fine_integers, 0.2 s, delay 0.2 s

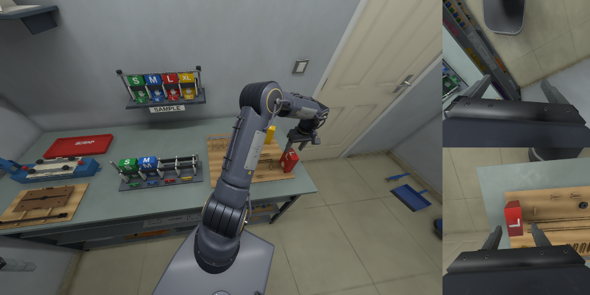R -105 -665 173, 0 1 -100, 82 58 1, 62. L 408 174 302, 0 0 -100, 0 100 0, 110. Base. Head -63 49. Camera 5 -72 737, 29 -59 -75, -89 -45 0
-10458,-66532,17305,-14472,-27882,-105,6223,40845,17427,30230,1,-31401,-11,11000,0,0,0,-11058,8537

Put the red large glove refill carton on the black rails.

-10819,-66553,17000,-14412,-27863,1,6223,40864,17444,30220,1,-31406,-6,11000,1,-2,-2,-11037,8538
